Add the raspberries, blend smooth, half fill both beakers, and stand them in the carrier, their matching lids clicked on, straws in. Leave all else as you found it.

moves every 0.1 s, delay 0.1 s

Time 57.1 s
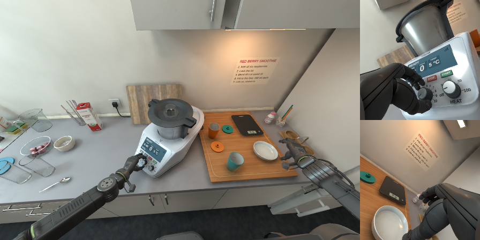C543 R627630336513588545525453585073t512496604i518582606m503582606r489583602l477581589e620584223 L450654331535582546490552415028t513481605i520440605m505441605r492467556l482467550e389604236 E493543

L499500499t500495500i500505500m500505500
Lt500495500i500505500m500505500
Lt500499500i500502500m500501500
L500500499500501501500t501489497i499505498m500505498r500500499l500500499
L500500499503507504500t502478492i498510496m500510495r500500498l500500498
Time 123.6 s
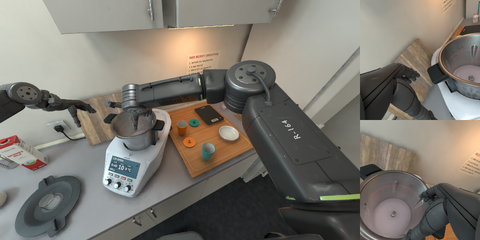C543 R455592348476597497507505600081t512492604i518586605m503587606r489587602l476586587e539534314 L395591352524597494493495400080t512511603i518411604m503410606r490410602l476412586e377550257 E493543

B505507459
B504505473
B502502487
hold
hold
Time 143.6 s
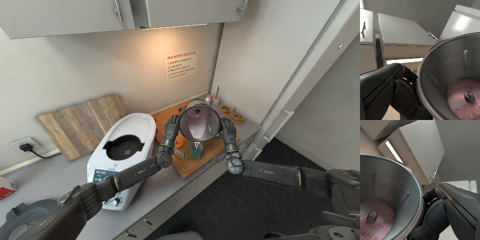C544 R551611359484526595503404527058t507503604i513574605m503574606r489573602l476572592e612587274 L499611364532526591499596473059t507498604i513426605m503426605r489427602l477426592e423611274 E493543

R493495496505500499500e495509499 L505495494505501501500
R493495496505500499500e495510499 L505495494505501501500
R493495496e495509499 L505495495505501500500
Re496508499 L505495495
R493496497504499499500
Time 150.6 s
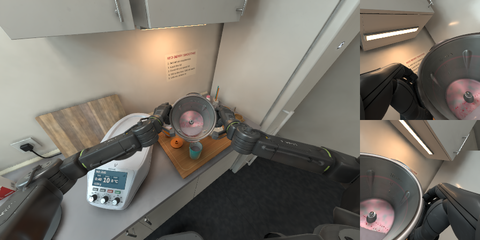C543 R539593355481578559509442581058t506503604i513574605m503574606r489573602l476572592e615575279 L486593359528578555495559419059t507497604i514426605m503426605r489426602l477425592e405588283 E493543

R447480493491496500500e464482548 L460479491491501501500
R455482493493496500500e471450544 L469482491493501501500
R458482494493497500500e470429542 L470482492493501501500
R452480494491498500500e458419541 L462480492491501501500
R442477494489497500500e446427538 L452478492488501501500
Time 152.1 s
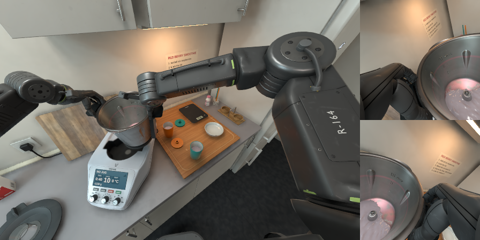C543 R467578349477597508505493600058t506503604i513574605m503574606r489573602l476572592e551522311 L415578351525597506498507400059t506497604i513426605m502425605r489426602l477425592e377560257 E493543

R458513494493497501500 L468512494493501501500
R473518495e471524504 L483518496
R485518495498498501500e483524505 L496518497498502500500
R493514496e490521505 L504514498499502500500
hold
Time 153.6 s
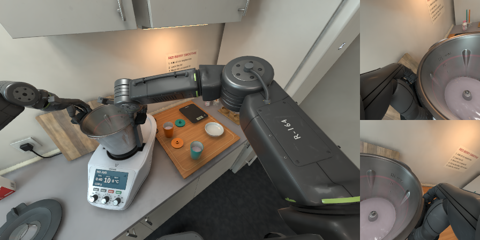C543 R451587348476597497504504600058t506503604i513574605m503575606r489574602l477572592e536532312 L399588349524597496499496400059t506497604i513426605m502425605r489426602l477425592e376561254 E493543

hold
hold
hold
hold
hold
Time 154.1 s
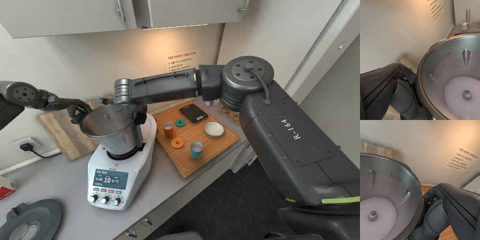C543 R451587348476597497504504600058t506503604i513574605m503575606r489574602l477572592e536532313 L399588349524597496499496400059t506497604i513426605m502425605r489426602l477425592e377561254 E493543

R497501497 L508500498
R497506497 L508505498
R497514496e494515503 L508513498
R497519496e494520504 L508519498
R497523496e495523504 L508523498
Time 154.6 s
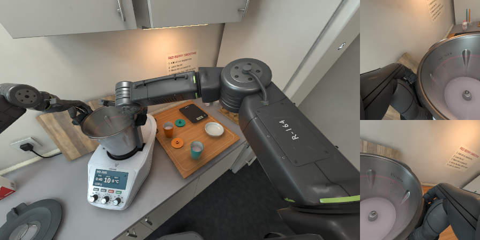C543 R451590348476597497504504600058t506503604i513574605m503575606r489574602l477572592e536534313 L399590349524597496499496400059t506497604i513425605m502425605r489426602l477425592e376561254 E493543

R497524497e495522503 L508524498
R497522497e494522503 L508522498
R497520496e495523503 L508519498
R497516496e495521502 L508516498
R498514496e495519501 L508514498
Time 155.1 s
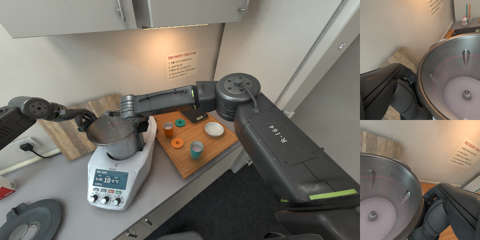C543 R451601348476597497504504600058t506503604i513574605m503575606r489574602l477572592e536542315 L399601348524597496499496400059t506497604i513425605m502425605r489426602l477425592e376564252 E493543

R497510497e496514500 L508510499
R498507497t506531496i502485500m501492499r500496500e495510500 L508506499t506469496i503515499m501507499r500504500
R499502497t502511500i501495500m500497499r500499500e497506500 L505502499t502489500i501505500m500503500r500501500l500501500
R502501497t500499500i500501500m500501500r500501500l500501500 L503501498t500501500i500499500m500499500r500499500l500499500
R504500497m500501500r500501500l500502500 L501501499m500499500r500499500
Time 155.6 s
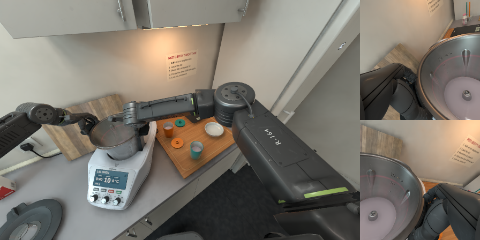C543 R451606348476597498504503600059t506503604i512575605m502575605r489574602l477572592e536548316 L399606349524597497499497400060t506497604i513425605m502425605r489425602l477425592e376566253 E493543

R505500498t500498500i500501500m500501500r500502500l501500500 L499500499t500502500i501499501m500498500r500498500
R505500498t500498500i500501500m500502500r500502500l500502499 L498500499t500502500i501498500m500498500r500497500l500498499
R505500498t501494499i501505500m501505500r500506500l500506498 L497499498t501506500i501495500m501495500r500494500l500495498
R506499498t504492500i502508500m501508500r500508500l500510496 L496499498t504508500i502493500m501493500r500492500l499491496
R507498498t505494501m501506500r500507500 L496498499t505505500i503495500l499493497
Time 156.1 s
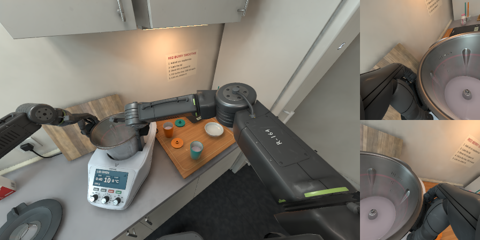C543 R452606348476597497502503600067t506499604i513578605m502579605r489578602l477576591e537548316 L398606349524597496497496400068t506502604i513421605m502421605r489421602l477422591e376566253 E493543

R506495499i503503500l500504498 L497495499t504502501i503497500
R505491499t503501501i503500501 L499489499t503499501i502500500
R504482499 L499480499
R504473499 L499471499i501500500
R507465500501499500500i501499500e506478498 L500465499
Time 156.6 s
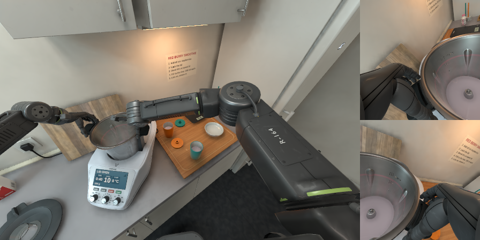C543 R454604348476597497502503600079t512494604i517585605m503585605r489585602l477582589e539547317 L396603349524597496497496400078t512507604i517416605m503415605r489415602l476415587e376565253 E493543

R513463501502498500500t501500500e510467496 L500463498
R524467505504497499500e520467496 L501468498
R534475508505495499500 L502475498
R546484512507493498500 L502485499
R555492514508491498500
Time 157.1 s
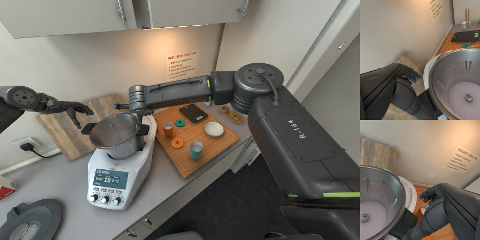C543 R460590350476597500499499600078t513494605i518584605m503585605r489585602l477583588e546535316 L396590349524597496497497400078t512506605i517415605m503415605r489415602l476415587e376562254 E493543

R560496516509491498500
R562499516509490498500
R562499516510490498500
R562499516510490498500
R562499516510490497500
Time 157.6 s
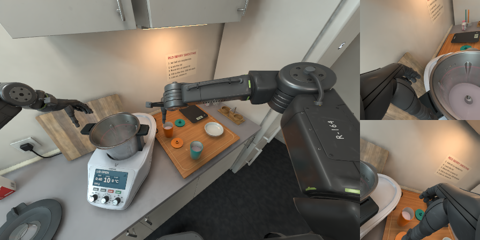C543 R484588357478597510485486598078t513494604i518584605m503585605r489585602l477583588e571535313 L395588349524597496497496400078t512506605i517415605m503415605r489415602l476415587e376561254 E493543

R562500516510491497500e553507478
R562500516510490498500e552507474
R562500516509490498500e549506471
R563499516509490498500
R563499516510491498500
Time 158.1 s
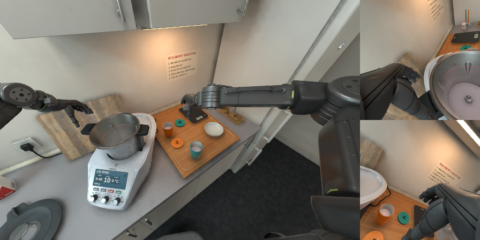C543 R510588365479595521470473592078t513494604i518584605m503585605r489585602l477583588e595539304 L395589349524597496497496400078t512506605i517415605m503415605r489415602l476415587e376561255 E493543

R563499516510491498500
R561500516510491498500e531506470
R556500515509491498500
R549499513508492498500
R538499510506494499500
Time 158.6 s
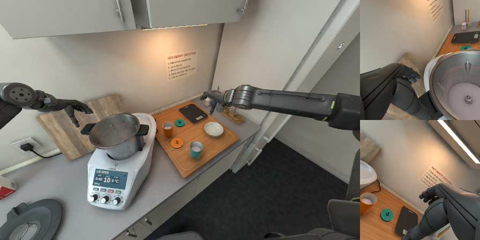C543 R535588372478592531457462582078t513494604i518584605m503585605r489585602l477583588e610542290 L395588349524597496497496400078t512506605i517415605m503415605r489415602l476415587e375561255 E493543

R526499507504496499500
R514499503503498499500
R507499501
hold
hold
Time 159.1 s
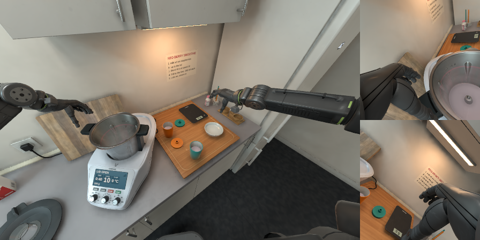C543 R546588376477591536451458576078t513494604i518584605m503585605r489585602l477583588e614542286 L395589349524597496497496400078t512506605i517415605m503415605r489415602l476415587e376561255 E493543

hold
hold
hold
R499500498
R498500498 L499499499
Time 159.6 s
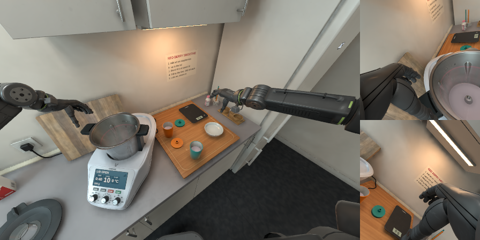C543 R546588376478591536451458576078t513494604i518584605m503585605r489585602l477583588e614542286 L395589349524597496497496400078t512506605i517415605m503415605r489415602l476415587e376561255 E493543

hold
hold
hold
hold
hold
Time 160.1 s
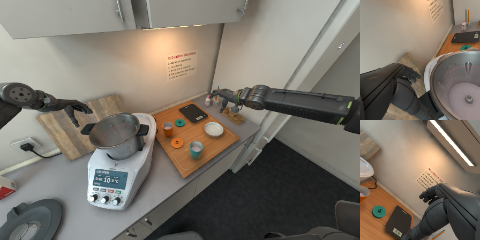C543 R546588376478591536451458576078t513494604i518584605m503585605r489585602l477583588e614542286 L395589349524597496497496400078t512506605i517415605m503415605r489415602l476415587e376561255 E493543

Rt500499500i501502500m501501500r501494501l500501500
Rt500498499i501503499m501502500r501475496l501484504
Rt500496499i502504499m502504500r502453475l504459496
Rm502504500r502458461l506451473
Rm501503500r502478461l504469459
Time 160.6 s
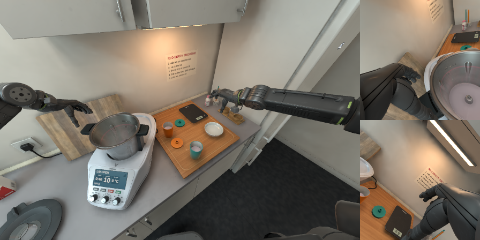C543 R546588376478591536451458576081t513492604i519586605m504587605r489556596l478563592e614542286 L395589349524597496497496400078t512506605i517415605m503415605r489415602l476415587e376561255 E493543

Rr501495477
hold
Rr500500497
Rl500500499 B500498502
Rl500500499 B499494508
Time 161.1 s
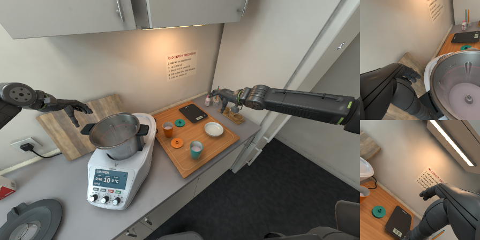C543 R546588376478591536451458576081t513490603i520589604m505590605r492534556l482532551e614542286 L395589349524597496497496400078t512506605i517415605m503415605r489415602l476415587e376561255 E493543

B499487517
B499480526
B499473534
B498466542
B498460550
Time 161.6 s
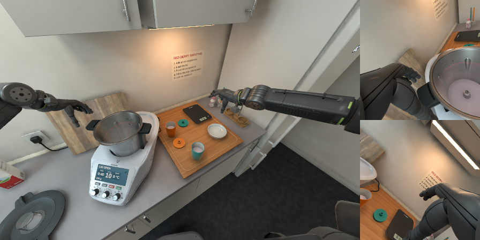C543 R546588376478591536451458576081t513490603i520589604m505590605r492534556l482532551e615542286 L395589349524597496497496400078t512506605i517415605m503415605r489415602l476415587e377561255 E493543

B498455557
B498451563
B498446568
B498442573
B499439577
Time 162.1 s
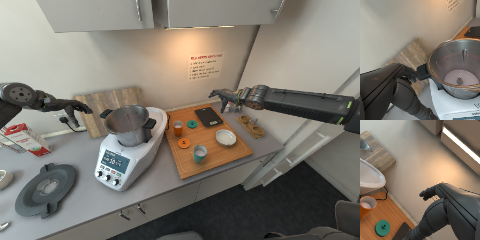C543 R546588376478591536451458576081t513490603i520589604m505590605r492534556l482532551e614542286 L395589349524597496497496400078t512506605i517415605m503415605r489415602l476415587e376561255 E493543

B499437580
B499435582
B499435583
B499435583
B499435582
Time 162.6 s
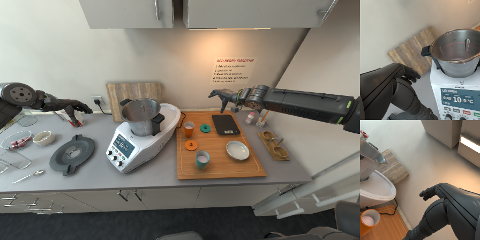C543 R546588376478591536451458576081t513490603i520589604m505590605r492534556l482532551e613542287 L395588350524597496497496400078t512506605i517415605m503415605r489415602l476415587e376562256 E493543

B499436580
B499439577
B499443574
L500500499 B498446569
B498450563
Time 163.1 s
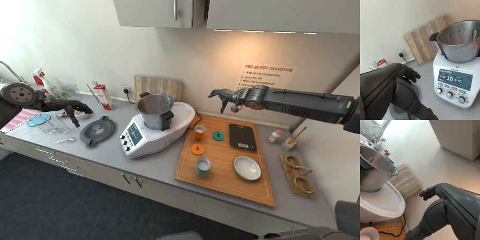C543 R546588376477591536451458576081t513490603i520589604m505590605r492534556l482532551e613542286 L394588350524597496497496400078t512506605i517415605m503415605r489415602l476415587e375562256 E493543

B498455557
B498461550
B498467543
B499473535
B499479526
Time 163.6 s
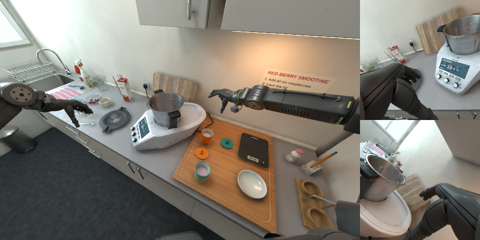C543 R546588376477591536451458576081t513490603i520589604m505590605r492534556l482532551e613542286 L395588349524597496497496400078t512506605i517415605m503415605r489415602l476415587e375561255 E493543

B499486517
B499494508
hold
hold
hold
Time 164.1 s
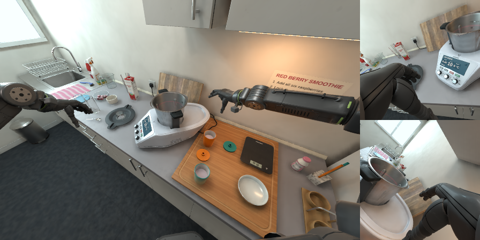C543 R545588376477591536451458576081t513490603i520589604m505590605r492534556l482532551e613542286 L395588349524597496497496400078t512506605i517415605m503415605r489415602l476415587e375561255 E493543

hold
hold
hold
E489502
E464507
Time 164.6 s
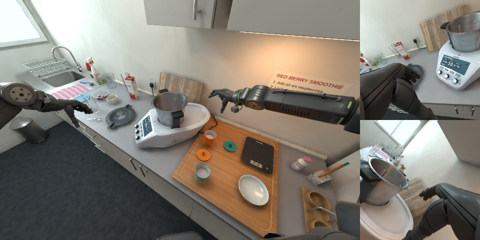C543 R546588376478591536451458576081t513490603i520589604m505590605r492534556l482532551e614542286 L395589349524597496497496400078t512506605i517415605m503415605r489415602l476415587e375561255 E493543

E429515
E397522
E375526
E369528
E378526
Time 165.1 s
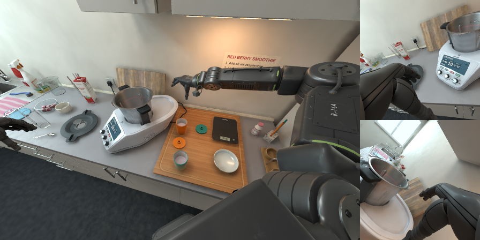C548 R489587383466591525427458553081t513490603i520589604m505590605r492534556l482532551e586540325 L359587303524597505534496406078t512506605i517415605m503415605r489415602l476415587e376560208 E471548

E403520
E439513
hold
hold
hold
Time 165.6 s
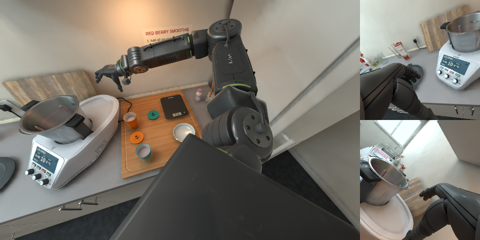C554 R421585363458591507410458513081t513490603i520589604m505590605r492534556l482532551e533539355 L342585231519597516574496433078t512506605i517415605m503415605r489415602l476415587e401558155 E444553

hold
hold
hold
hold
R501500497
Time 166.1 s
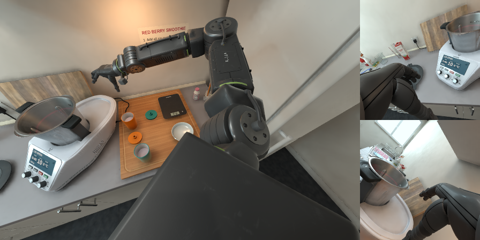C554 R419585362458591506410458512081t513490603i520589604m505590605r492534556l482532551e532538355 L342585229519597516575496434078t512506605i517415605m503415605r489415602l476415587e402558153 E443554

R500501492500499499500
R498504483499497498500e493505501
R496506473499494497500e491511502
R496509463498492496500e491517503
R497510454498490495500e491522503
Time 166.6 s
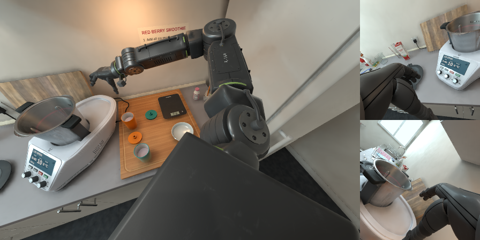C554 R418586357460591504409459510081t513490603i520589604m505590605r492534556l482532551e530540356 L342585229519597516575496434078t512506605i517415605m503415605r489415602l476415587e402558153 E443554

R500510448497488494500e491526503
R504509443497486493500e490529502
R510506440497485493500e492533500 Le499503502
R516504441497483494500e496537499
R522501444498482494500e498541497
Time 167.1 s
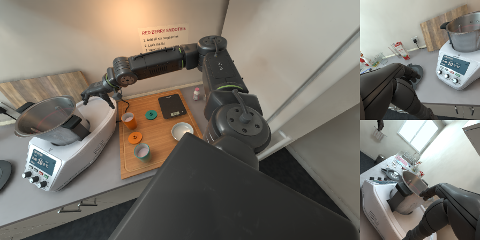C554 R418590335468595495405468495081t513490603i520589604m505590605r492534556l482532551e527551357 L342585229519597516575496434078t512506605i517415605m503415605r489415602l476415587e402558153 E443554

R528499450498482495500e502541495
R533497458499482495500e507541494
R537496466500483496500e511539492
R540496474502484497500e513537490
R541496481503485498500e516534489
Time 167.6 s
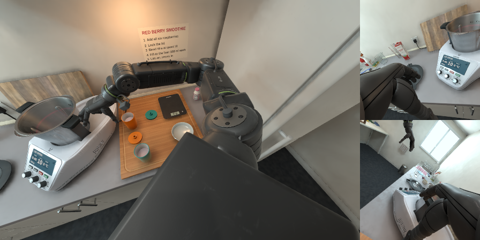C554 R430590314478597486408475471081t513490603i520589604m505590605r492534556l482532551e529568355 L342585229519597516575496434078t512506605i517415605m503415605r489415602l476415587e402558154 E443554

R541497487504487498500e519531489
R539498492504489498500e518527488
R536500495504490498500e516522489
R531501497504492498500e514518490
R525501499503494498500e511513492
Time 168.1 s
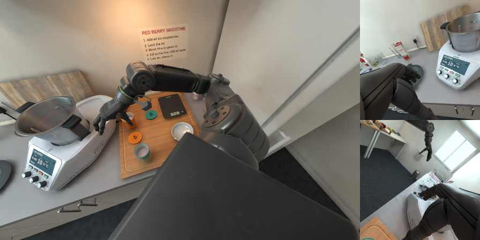C554 R446589309483598488414479453081t513490603i520589604m505590605r492534556l482532551e537580350 L342585229519597516575496434078t512506605i517415605m503415605r489415602l476415587e401558154 E443554

R518500500503496498500e507508495
Re503504498
R505500500
hold
hold
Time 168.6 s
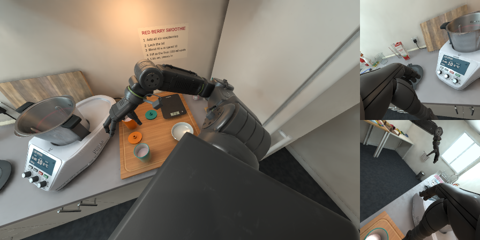C554 R453589309485599491416483448081t513490603i520589604m505590605r492534556l482532551e541583348 L342585229519597516575496434078t512506605i517415605m503415605r489415602l476415587e401558154 E443554

R502506499e505496501
R502515499e510493501
R502529499500501501500
R501541500500502501500
R501551500500503501500
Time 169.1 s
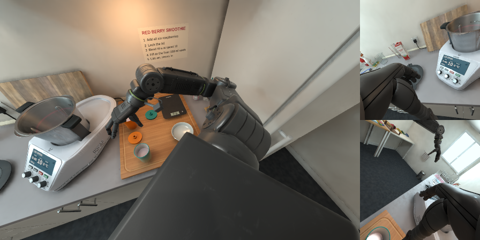C554 R453594309486599491416483448081t513490603i520589604m505590605r492534556l482532551e544581348 L342585229519597516575496434078t512506605i517415605m503415605r489415602l476415587e401558154 E443554

R501556500500503500500
R502558499500503500500
R502558499500503500500
R502557499500504500500
R502553500
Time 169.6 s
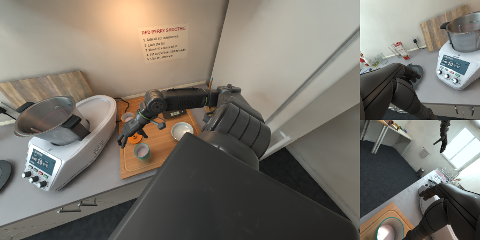C554 R453617309485598491414482452081t513490603i520589604m505590605r492534556l482532551e550587343 L342585229519597516575496434078t512506605i517415605m503415605r489415602l476415587e401558154 E443554

R502543499500503500500
R502530500
R501517499
R501507500
hold
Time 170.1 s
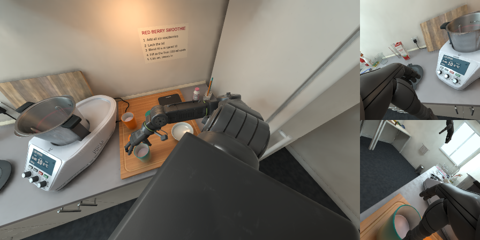C554 R453634309485598491413482455081t513490603i520589604m505590605r492534556l482532551e552593338 L342585229519597516575496434078t512506605i517415605m503415605r489415602l476415587e401558154 E443554

hold
hold
hold
hold
R501499500
